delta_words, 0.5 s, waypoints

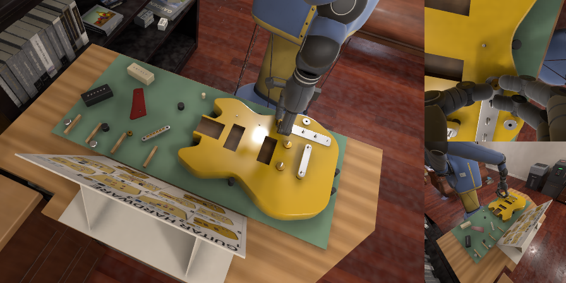R 250 650 474, -1 100 0, 26 1 97, 3, tips 0 -15 160, 15 14 161, -15 7 158. Base. Camera 716, 6 85 52, 100 -8 0

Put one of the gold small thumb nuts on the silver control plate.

R up 1 tipaway 0 open 14t500493500i500507500m500510501 B500500500
